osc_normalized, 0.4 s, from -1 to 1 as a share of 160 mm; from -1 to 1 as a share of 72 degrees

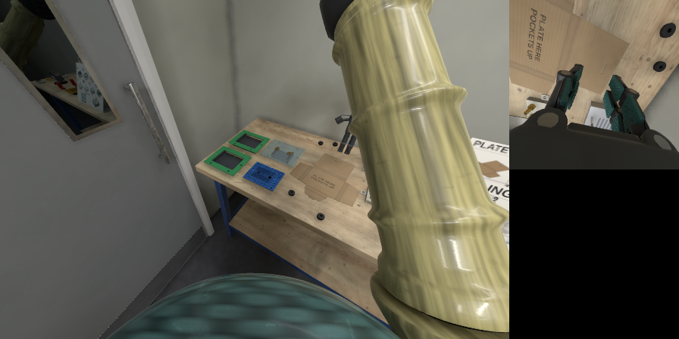R 792 -400 121, 1 -1 -100, 86 -51 1, 48. Base. Camera 132 2 597, 72 3 -70, 4 -100 0

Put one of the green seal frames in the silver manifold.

[-0.051, 0.596, -0.004, 0.000, 0.000, 0.000, 0.15, 0.000, 0.000, 0.000]
